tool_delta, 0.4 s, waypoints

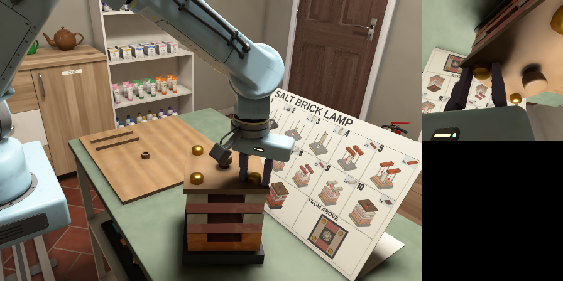R 73 338 520, 0 100 0, -91 0 41, 33. Base. Camera 544, 1 46 89, 100 -2 0

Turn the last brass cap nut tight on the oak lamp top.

R511494500500500403500 B500500500
